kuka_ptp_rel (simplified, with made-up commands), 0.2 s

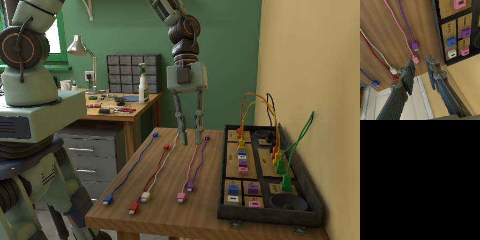R joints -21 27 -10 119 -34 38 -45, 471 -18 128, 12 -40 -91, 99 -4 15, 24. Torso joints 421. Base. Camera 567 -712 384, -17 94 -29, 98 17 -1

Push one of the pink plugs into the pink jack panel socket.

PTP_REL {A1 -5.91, A2 9.92, A3 -2.67, A4 -4.23, A5 -5.98, A6 9.13, A7 5.41}
